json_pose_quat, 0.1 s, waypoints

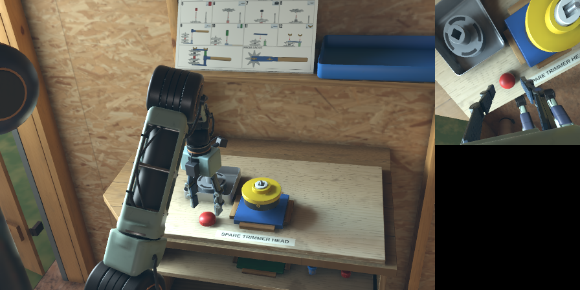R 516 165 81, 1 0 -100, 0 -100 0, 68. Camera -363 -487 940, 71 48 -52, 52 -85 -8
{"arm": {"position": [0.516, 0.165, 0.081], "rotation": [0.000, 1.000, 0.001, 0.003], "gripper": 0.068}}

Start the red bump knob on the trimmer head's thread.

{"arm": {"position": [0.516, 0.165, 0.075], "rotation": [0.000, 1.000, 0.001, 0.004], "gripper": 0.065}}
